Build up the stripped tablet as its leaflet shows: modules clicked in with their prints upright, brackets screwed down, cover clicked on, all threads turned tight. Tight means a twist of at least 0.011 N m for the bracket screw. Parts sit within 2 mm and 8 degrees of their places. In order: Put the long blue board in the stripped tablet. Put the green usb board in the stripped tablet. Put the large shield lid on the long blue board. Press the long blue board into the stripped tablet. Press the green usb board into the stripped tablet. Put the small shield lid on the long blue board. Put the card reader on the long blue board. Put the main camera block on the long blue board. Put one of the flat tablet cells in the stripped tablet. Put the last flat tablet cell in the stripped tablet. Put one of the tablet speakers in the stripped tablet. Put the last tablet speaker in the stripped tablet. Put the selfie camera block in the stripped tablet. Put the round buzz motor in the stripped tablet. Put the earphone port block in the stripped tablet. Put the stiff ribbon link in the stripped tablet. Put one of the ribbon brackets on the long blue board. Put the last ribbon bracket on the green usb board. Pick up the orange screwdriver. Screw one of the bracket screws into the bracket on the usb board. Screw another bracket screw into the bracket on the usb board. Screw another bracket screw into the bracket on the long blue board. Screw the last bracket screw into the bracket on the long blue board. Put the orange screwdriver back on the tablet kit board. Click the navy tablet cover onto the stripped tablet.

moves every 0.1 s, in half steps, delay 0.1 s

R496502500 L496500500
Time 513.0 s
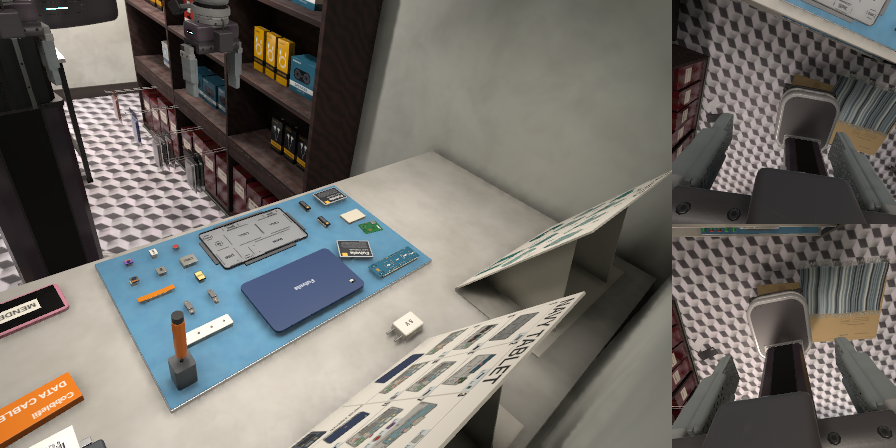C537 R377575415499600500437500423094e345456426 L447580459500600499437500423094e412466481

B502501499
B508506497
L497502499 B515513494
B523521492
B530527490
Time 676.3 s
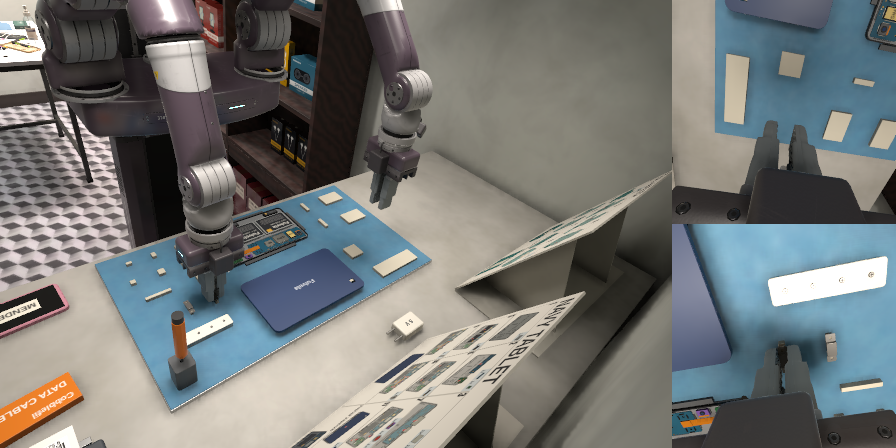C537 R465638369499600500424499435009e441517392 L540611418500600499435501576014e501508457

R511472536
R522484564502502499500
R530492583
R533498591
R532502594
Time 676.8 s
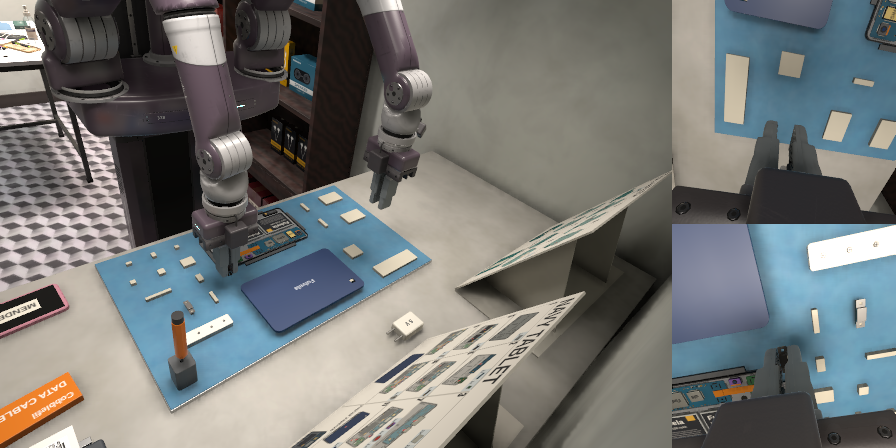C537 R470632381499600500424499435009e443511401 L540611418500600500435501576014e501508457

R532504589
R526514576
R519524555
R509528528
R499524510
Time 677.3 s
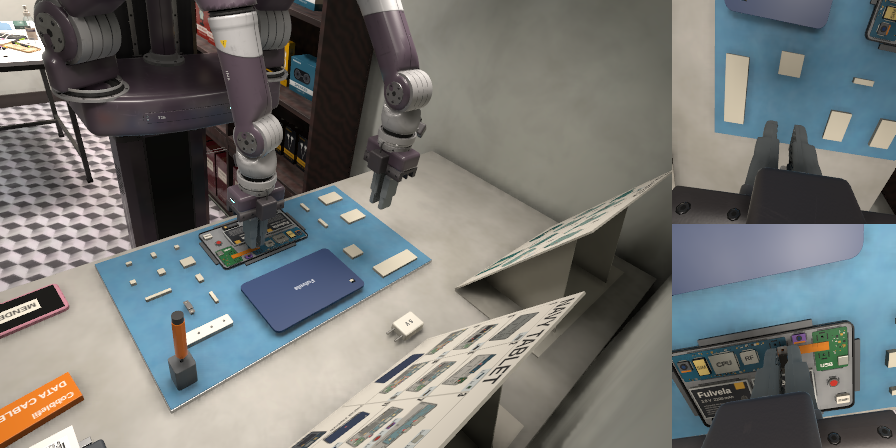C537 R478634402499600500424499435009e451512414 L540611418501600499435501576014e501508457

R497514502
R497504499499500498500
hold
R497500502
hold
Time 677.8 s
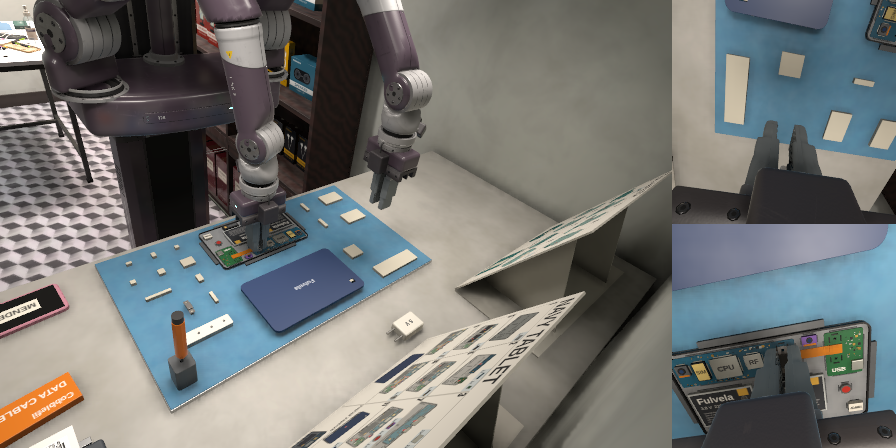C537 R479638403499600500424499435009e453515414 L540611418501600499435501576014e501508457

hold
R496502498500502500500
R496504498
R497504499
hold
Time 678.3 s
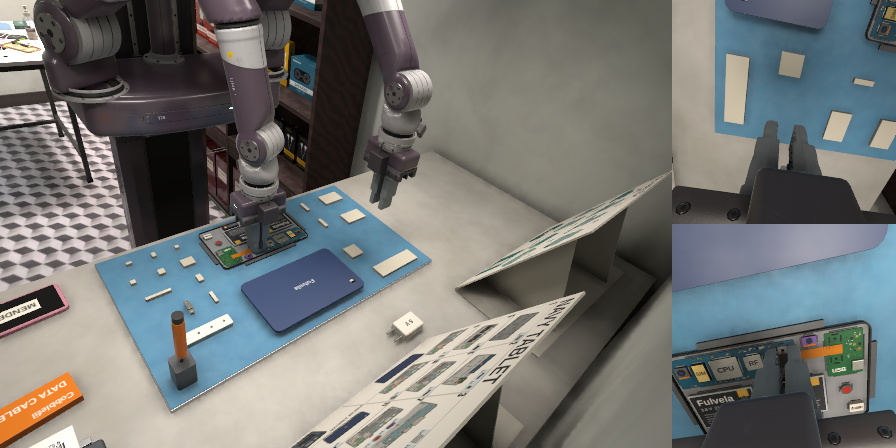C537 R479638403499600500423499436009e453515414 L540611418501600499435501576014e501508457

hold
hold
R494500502
hold
hold
hold
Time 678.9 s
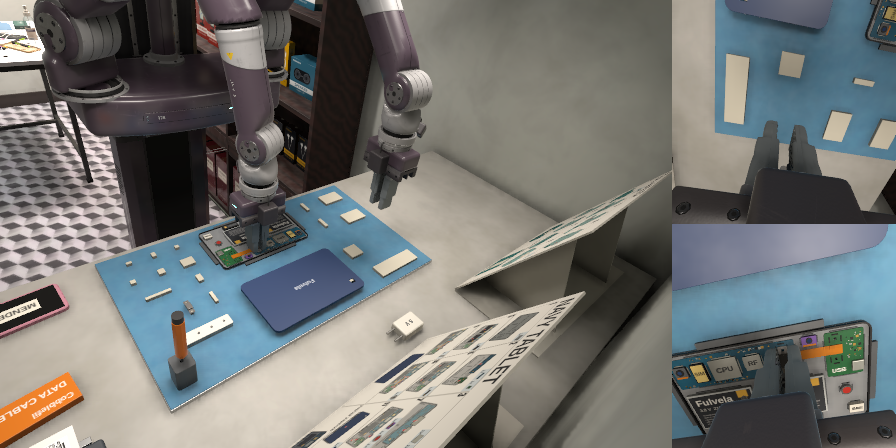C537 R478638403499600500423499436009e453515414 L540611418500600499435501576014e501508457

hold
hold
R497500499
hold
hold
R498502501
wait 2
R496500500500500500510
R496500500500500500505
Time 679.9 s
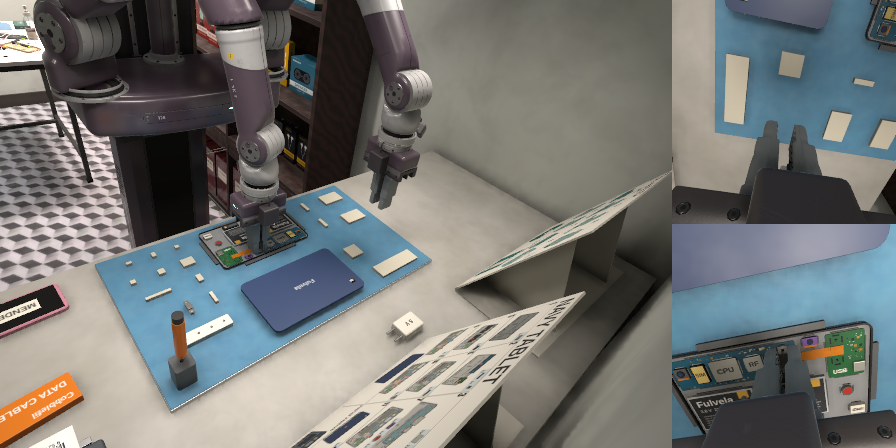C537 R479638403499600500423499436009e453516414 L540611418501600499435501576014e501508457

hold
hold
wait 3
R497496499
R497492499500500500486
hold
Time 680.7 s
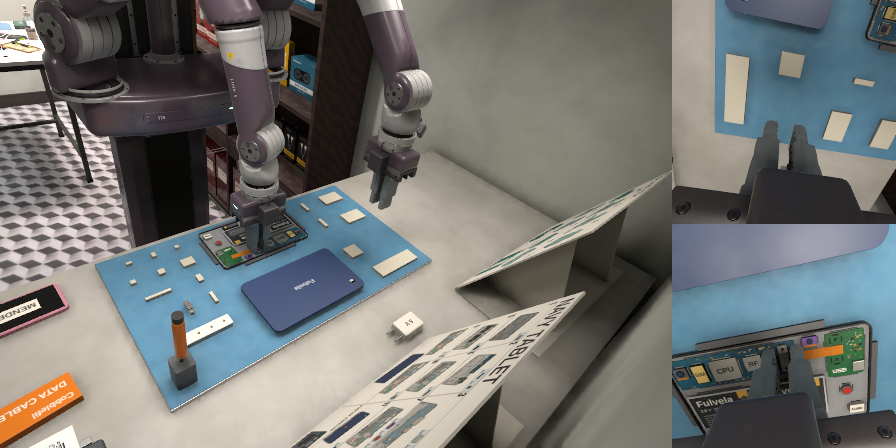C537 R479638403499600500423499436014e453515414 L540611418500600499435501576014e501508457

hold
hold
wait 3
R497504502
R497508502
R496508500
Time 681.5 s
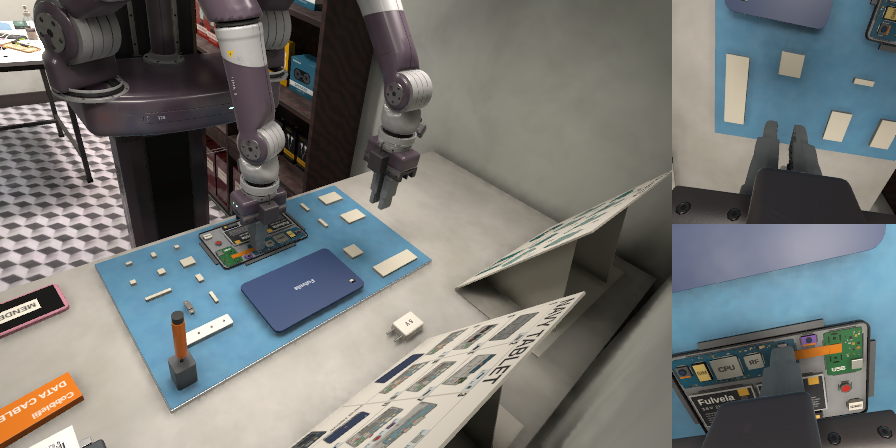C537 R479638403499600500423499436000e453515414 L540611418501600499435501576014e501508457

hold
R493504500
R492504498
hold
hold
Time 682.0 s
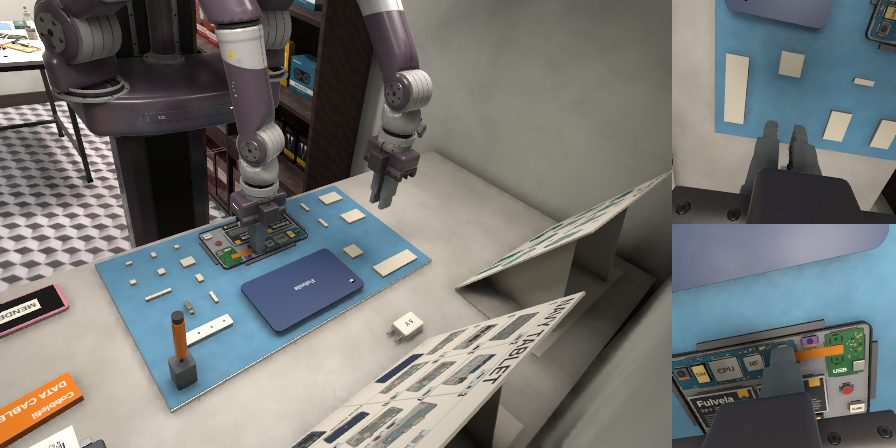C537 R479638403499600500423499436000e453515414 L540611418500600499435501576014e501508457

R491504501
R492504503500500500500
hold
hold
hold
R491484501
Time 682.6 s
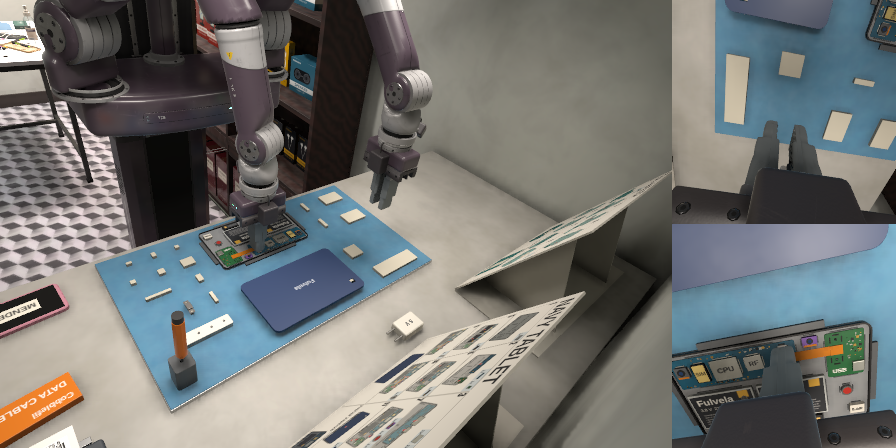C537 R479638403499600500423499436000e453515414 L540611418501600499435501576014e501508457

R488466496500500500521
R483468473
R473484451
R466496441
R465502439
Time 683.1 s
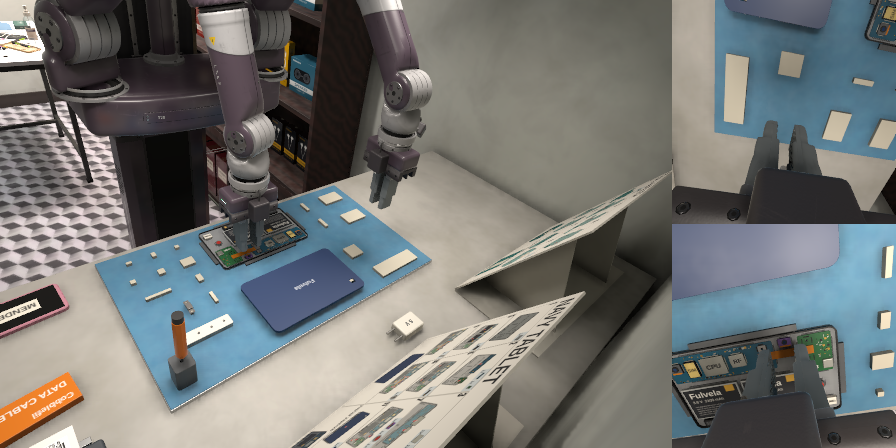C537 R474632396500600500423500436021e448511411 L539611418500600499435501576014e501508457

R464502437
R464502437
R465502439
R467504438500498500500
R467504438
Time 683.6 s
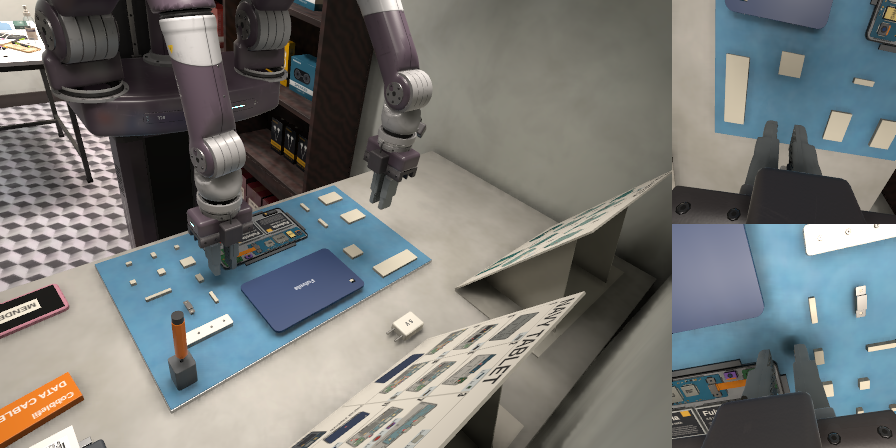C537 R466633379500600501423500436021e442511399 L540611418501600499435501576014e501508457

R465504439
R467504442
R468502447
R477502460498500501500
R485502477
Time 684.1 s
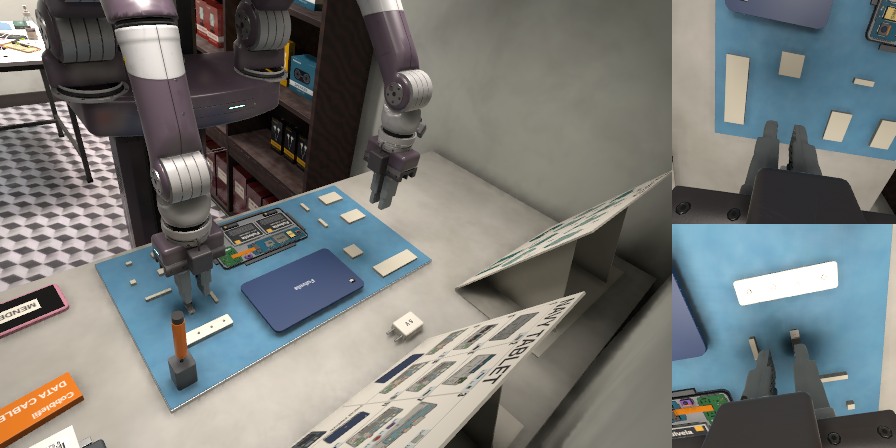C537 R458633363500600501424500435021e435514389 L540611418501600499435501576014e501508457

R491500489
hold
hold
hold
R497512499
R498522501
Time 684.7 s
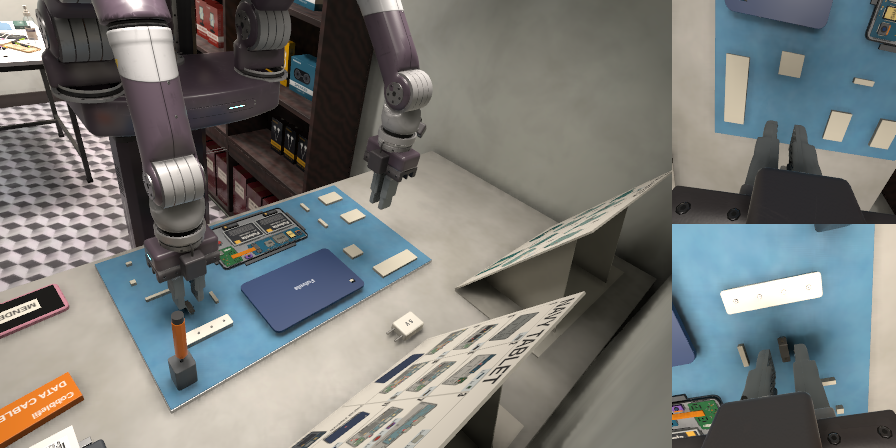C537 R457633361499600500424500435021e434515388 L540611418500600499435501576014e501508457

R497522502
R496516500
R497510499
hold
hold
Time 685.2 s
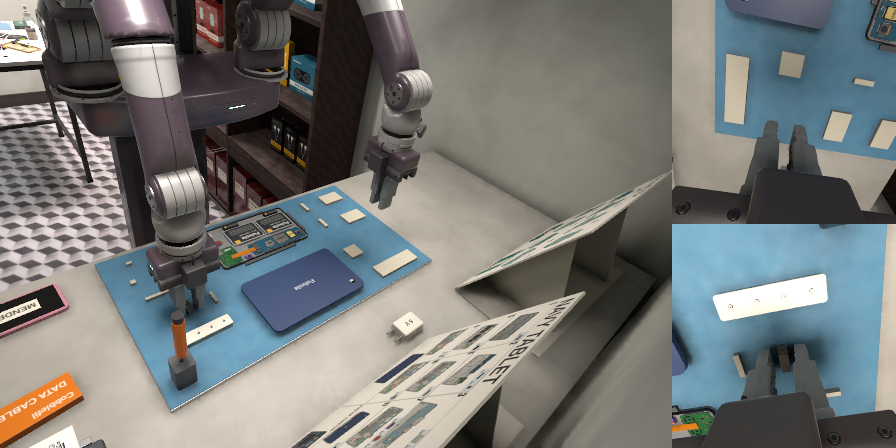C537 R457638361499600500424500435021e435518386 L540611418501600499435501576014e501508457

R496500500500500500487
hold
hold
R497500502502500499497
hold
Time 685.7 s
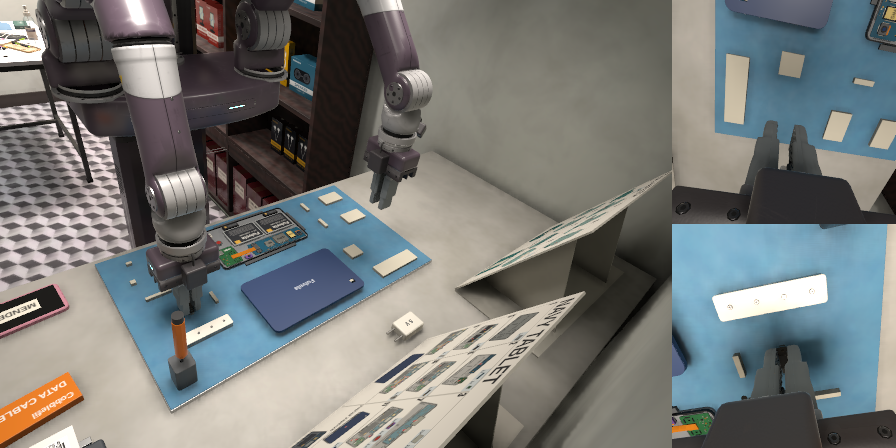C537 R457638361499600500424499435009e435518386 L540611418501600499435501576014e501508457

hold
hold
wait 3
R497496499
R497482502
R499468510
